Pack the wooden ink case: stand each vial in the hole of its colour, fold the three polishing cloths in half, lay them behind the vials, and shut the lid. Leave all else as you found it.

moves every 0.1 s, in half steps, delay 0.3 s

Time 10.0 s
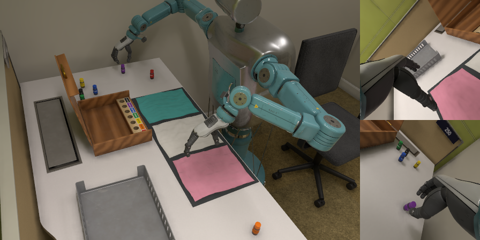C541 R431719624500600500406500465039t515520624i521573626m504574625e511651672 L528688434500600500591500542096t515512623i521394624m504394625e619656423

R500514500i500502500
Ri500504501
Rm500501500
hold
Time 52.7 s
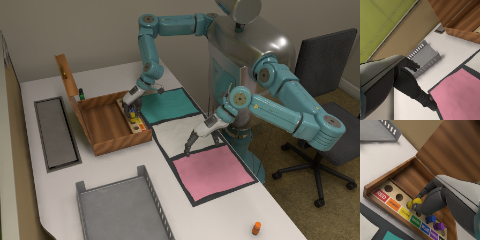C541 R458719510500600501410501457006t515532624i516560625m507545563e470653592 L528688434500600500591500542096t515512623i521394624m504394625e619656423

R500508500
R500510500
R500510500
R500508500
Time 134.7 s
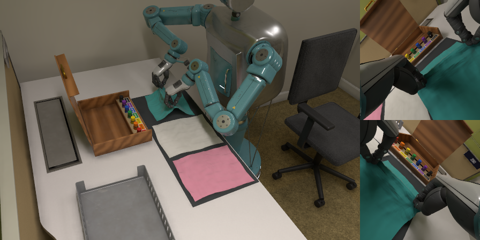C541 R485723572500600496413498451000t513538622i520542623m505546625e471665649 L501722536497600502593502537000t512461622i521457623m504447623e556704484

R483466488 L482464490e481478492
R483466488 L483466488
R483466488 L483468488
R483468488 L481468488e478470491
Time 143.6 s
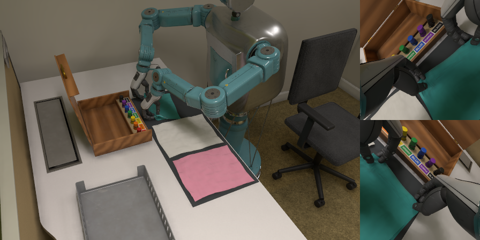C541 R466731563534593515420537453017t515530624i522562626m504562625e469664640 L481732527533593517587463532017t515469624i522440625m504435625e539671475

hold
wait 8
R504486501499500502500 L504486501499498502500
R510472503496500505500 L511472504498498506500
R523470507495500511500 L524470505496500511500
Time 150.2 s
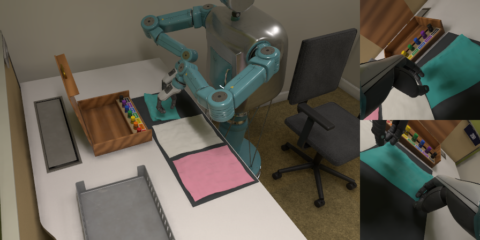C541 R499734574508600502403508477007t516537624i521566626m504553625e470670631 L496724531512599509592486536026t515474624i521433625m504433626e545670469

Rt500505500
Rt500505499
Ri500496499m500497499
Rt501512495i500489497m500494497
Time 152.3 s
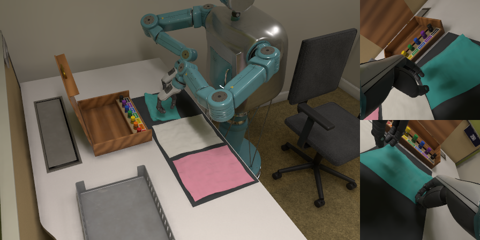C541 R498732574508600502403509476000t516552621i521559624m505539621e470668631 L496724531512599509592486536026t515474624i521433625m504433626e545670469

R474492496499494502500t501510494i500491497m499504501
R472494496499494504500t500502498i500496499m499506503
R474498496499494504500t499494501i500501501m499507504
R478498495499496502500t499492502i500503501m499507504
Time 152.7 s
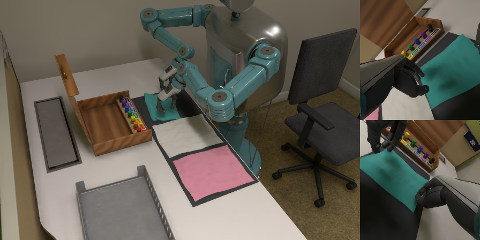C541 R494729573507600503404508471000t516553621i522560624m505541621e468662632 L496724531512599509592486536026t515474624i521433625m504433626e545670469

R489498496499498502500
Ri500501500
R500500500t498497501i500499500m500502501
hold
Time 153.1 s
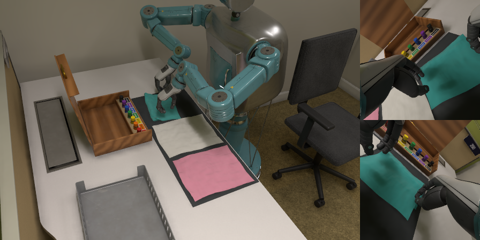C541 R489728572505600502405506468000t517549621i522562625m504546624e468659635 L496724531512599509592486536026t515474624i521433625m504433626e545670469

hold
R500502500t498491502i500503500m500508501
R502502501499500502500t498478503i500510500m499523504
R503502499499500504500t498474502i500515500m499524501
R503502499499500504500t499477500m500515499
R502504501499500504500m501511498
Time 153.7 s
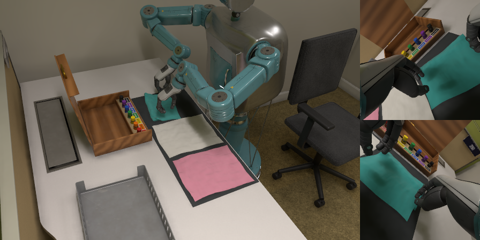C541 R489728572504600502405505468000t516545622i522563625m504549625e468659636 L496724531512599509592486536026t515474624i521433625m504433626e545670469

R502504501499500504500t500493500i499502500
R503502499499502504500t501498500
R503502499499502504500
R502502501499500504500
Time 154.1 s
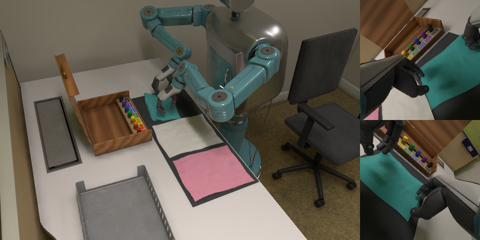C541 R489728572502600501405502468042t514518624i522577626m504573625e468660634 L496724531512599509592486536026t515474624i521433625m504433626e545670469

R502502501499500504500
hold
R501502498497502503500
R503504499
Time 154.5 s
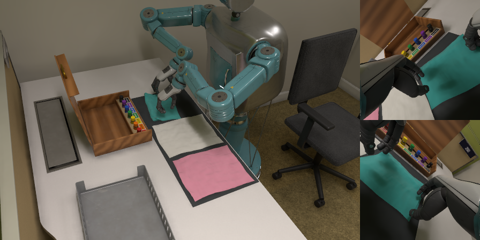C541 R490729572499600500405499468047t515516624i521578626m504577625e468661633 L496724531512599509592486536026t515474624i521433625m504433626e545670469

R503504499499500504500
R503502499499500504500
R502502501499500504500
R502504501499500504500
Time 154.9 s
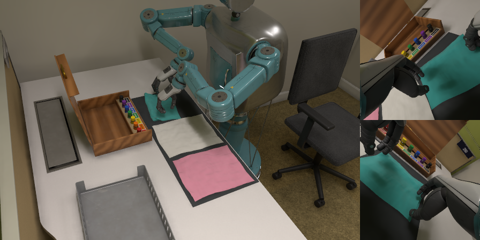C541 R490729572497600499405497469047t515516624i521578626m504577625e469662632 L496724531512599509592486536026t515474624i521433625m504433626e545670469

R503504499499502504500
R503506499499502504500
R502508501
R500510500
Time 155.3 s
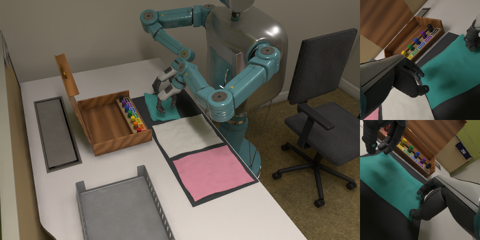C541 R490730571494600498405493469047t515516624i521578626m504577625e469664630 L496724531512599509592486536026t515474624i521433625m504433626e545670469

R500510500
R500506500
R500502500
hold
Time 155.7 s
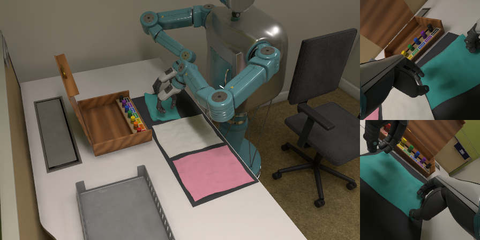C541 R491732571492600497405492470047t515516624i521578626m504577625e469665629 L496724531512599509592486536026t515474624i521433625m504433626e545670469

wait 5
R500502500
hold
R500502500
R500502500
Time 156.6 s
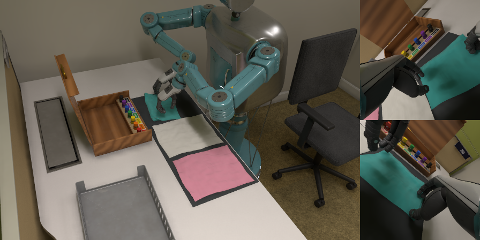C541 R491732571492600497405492470047t515516624i521578626m504577625e469666629 L496724531512599509592486536026t515474624i521433625m504433626e545670469

hold
R500502500
hold
hold
hold
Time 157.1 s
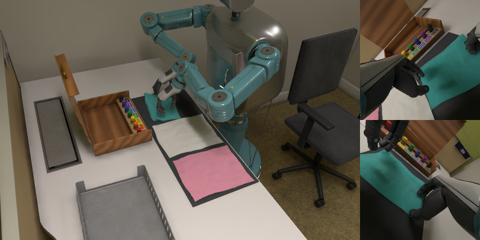C541 R491733571492600497405492470047t515516624i521578626m504577625e469666629 L496724531512599509592486536026t515474624i521433625m504433626e545670469

R496500499
R490502499
R486502498
R486502498
R486502498
R484502497
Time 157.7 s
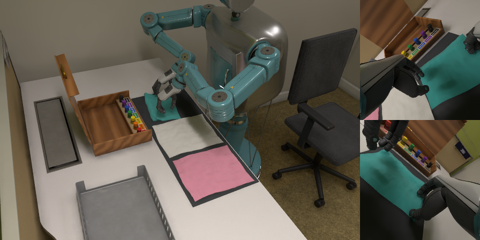C541 R490733571492600498405492470047t515516624i521578626m504577625e469666630 L496724531512599509592486536026t515474624i521433625m504433626e545670469

R484502497
R486502498
R486502498t501501501
R484502497
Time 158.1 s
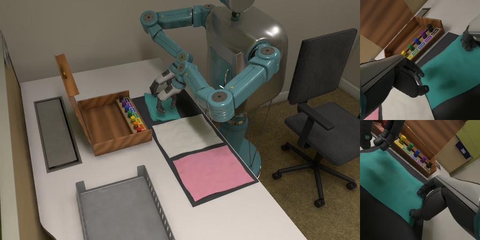C541 R487734571492600498405492470047t515516624i521578626m504577625e469665632 L496724531512599509592486536026t515474624i521433625m504433626e545670469

R486502498t500504501
R492502498499500502500t500507500
Rt500508500
Rt500509499
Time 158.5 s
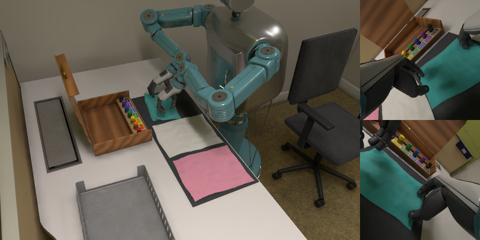C541 R484734570493600498405492470051t515511625i521578626m504577625e469663633 L496724531512599509592486536026t515474624i521433625m504433626e545670469

hold
R496504501t501507499
R492502500
R488502498
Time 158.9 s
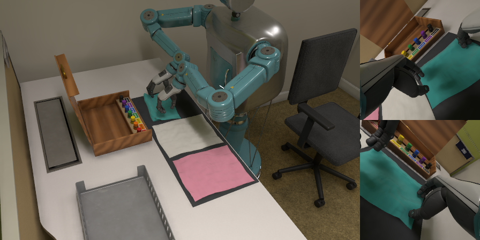C541 R483734570492600497405492470048t515515625i521578626m504577625e469663633 L496724531512599509592486536026t515474624i521433625m504433626e545670469

R486502498
R486502498t500502500
R488502498
R488502498
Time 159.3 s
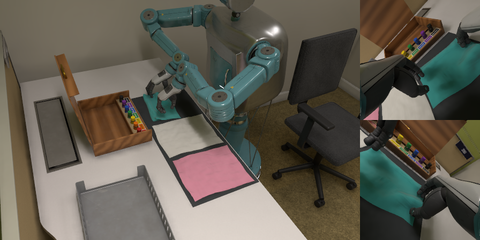C541 R482734570492600497405492470044t515518624i521578626m504577625e469663634 L496724531512599509592486536026t515474624i521433625m504433626e545670469

R488502498t500502500
R488502498t500502500
R486502498
R488502498
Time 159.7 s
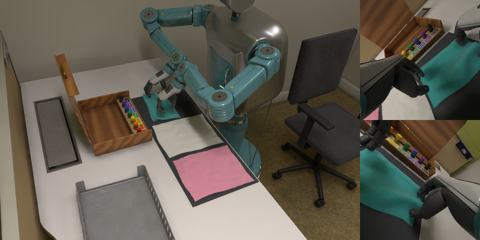C541 R479734569492600497405492470045t516517624i521578626m504577625e469662635 L496724531512599509592486536026t515474624i521433625m504433626e545670469

Rt499502500
hold
hold
R502492501501498498500
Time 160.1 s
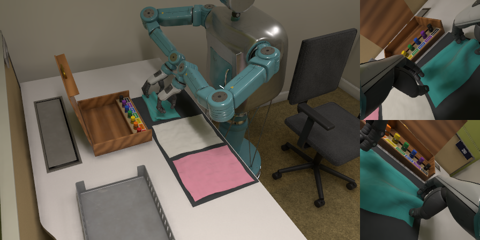C541 R477734569492600497405492470046t516517625i521578626m504577625e469661636 L496724531512599509592486536026t515474624i521433625m504433626e545670469

R504482499501494496500
R505480497501492496500t500500499
R505486497501492496500t500499500
R505490497501492498500t500498500
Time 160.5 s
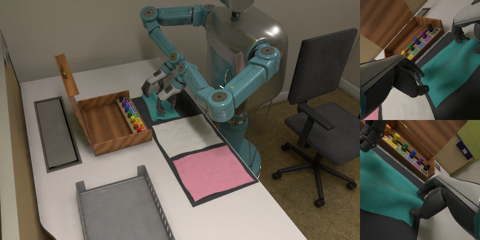C541 R477732569494600497405493468044t515518625i521578626m504577625e468660637 L496724531512599509592486536026t515474624i521433625m504433626e545670469

R505494497499492497500
R505496497499492497500
R505496497499490497500
R505496497501490498500
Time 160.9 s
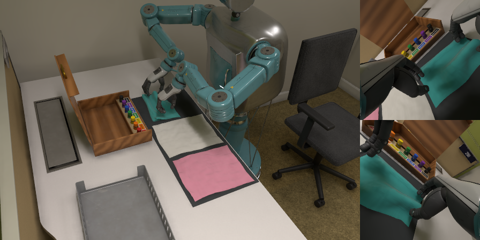C541 R478730568495600498407495463046t515517624i521578626m504577625e468658638 L496724531512599509592486536026t515474624i521433625m504433626e545670469

R505496497499492497500
R503496497499492497500
R503496497499492497500
R505496497501492498500
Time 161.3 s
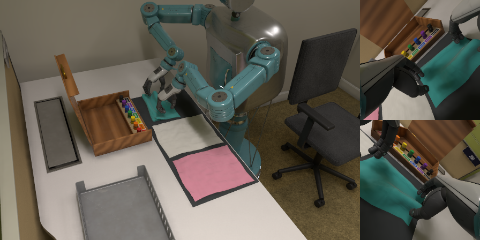C541 R479729568497600497410496457046t515517624i521578626m504577625e468657639 L496724531512599509592486536026t515474624i521433625m504433626e545670469

R504498499501494498500
R503498499499496497500
hold
R500500500
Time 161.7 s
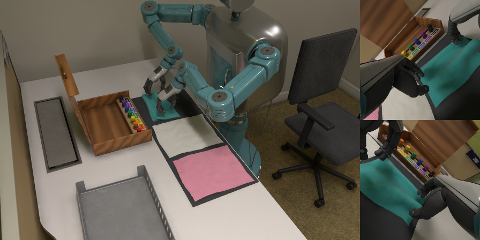C541 R480728567499600496412497452046t515517624i521578626m504577625e468656641 L496724531512599509592486536026t515474624i521433625m504433626e545670469

hold
R501500498t501500500i500499500 L501500498t500503501i500497500m500497500
R502500486t501501500m500499500 L502500486t500508501i500491500m500491500
R505498470 L504498472499500502500t500508500
R509496457 L509498457499500504500
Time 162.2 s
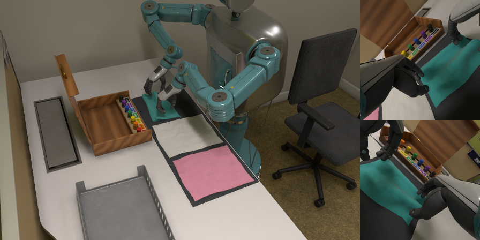C541 R480728567500600496413498451046t515517624i521578626m504577625e469655642 L496724531512599509592486536026t515474624i521433625m504433626e545670469

R510494447 L512498447498500506500
R511494438 L513500439498500506500
R512494435 L512500435496500505500
R512494433 L512498433496500505500e557484463
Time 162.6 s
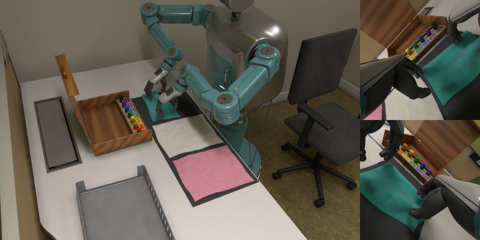C541 R482727560500600496413498451044t515517624i521577626m504577625e468656636 L497724524510599508593488536043t515482624i521424626m504424626e549669465

R511494432 L512498433498500506500e561482466
R511492432 L514498433498500506500
R512492433 L514498433498498506500
R512494433 L512498435498498506500
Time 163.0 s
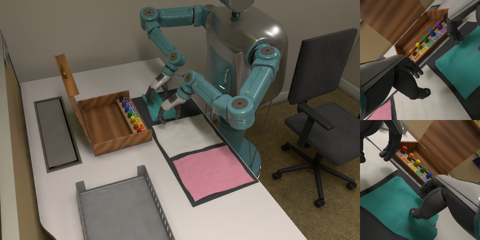C541 R484726546500600496413498451044t515517624i521577626m504577625e469656622 L500724510506600506593493536044t515482624i521424626m504424626e561667457

R512496433 L512498435496500505500
R512494433 L514500433496500505500
R512496435500500500500 L514502433498500506500
R512500435 L512506435498500506500
